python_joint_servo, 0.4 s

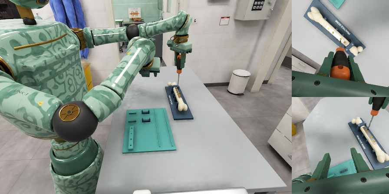R joints 82 12 -66 92 -116 79 -39, 477 119 1071, 1 71 -71, 100 -1 1, 50. L joints 97 29 -73 60 125 -130 -64, 622 267 1065, 4 4 -100, -65 76 0, 33. Torso joints 320. Base. Camera 572 -495 1345, -15 82 -54, 99 16 -3
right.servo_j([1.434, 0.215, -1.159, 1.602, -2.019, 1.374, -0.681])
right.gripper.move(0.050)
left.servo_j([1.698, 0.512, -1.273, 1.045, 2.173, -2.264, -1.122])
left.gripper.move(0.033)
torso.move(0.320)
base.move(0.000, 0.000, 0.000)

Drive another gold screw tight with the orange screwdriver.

left.servo_j([1.791, 0.525, -1.468, 1.040, 2.260, -2.157, -0.209])
left.gripper.move(0.000)
